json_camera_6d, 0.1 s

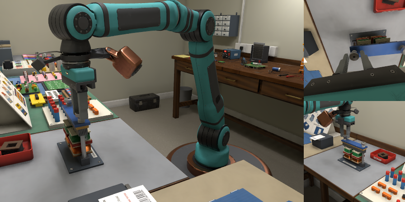R -186 29 651, 0 95 31, -58 -25 77, 35. Base. Camera 390, 1 -95 -31
{"arm": {"position": [-0.186, 0.029, 0.651], "rotation": [-0.812, 0.177, -0.557, -0.584, -0.253, 0.771], "gripper": 0.035}, "base": [0.000, 0.000, 0.000]}

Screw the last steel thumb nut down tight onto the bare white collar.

{"arm": {"position": [-0.186, 0.030, 0.651], "rotation": [-0.807, 0.180, -0.563, -0.591, -0.251, 0.767], "gripper": 0.035}, "base": [0.000, 0.000, 0.000]}
